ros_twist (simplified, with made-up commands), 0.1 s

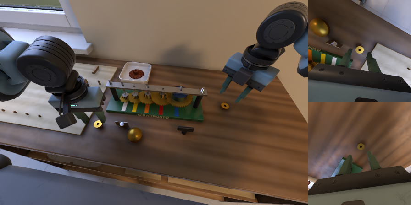R 535 -196 881, 0 0 -100, -64 -77 0, 44. L 387 232 849, 0 -1 -100, -19 98 -1, 44. Base. Head 9 52. Camera 220 12 1195, 60 10 -79, 16 -99 0

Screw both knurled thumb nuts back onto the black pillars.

right_twist: {linear: {x: 0.002, y: -0.023, z: -0.088}, angular: {x: 0.00, y: 0.01, z: 0.28}}
right_gripper: {position: 0.044}
left_twist: {linear: {x: 0.000, y: 0.000, z: 0.000}, angular: {x: 0.00, y: 0.00, z: 0.00}}
left_gripper: {position: 0.044}
cmd_vel: {linear: {x: 0.000, y: 0.000}, angular: {z: 0.00}}
head: {pan: 0.00, tilt: 0.00}
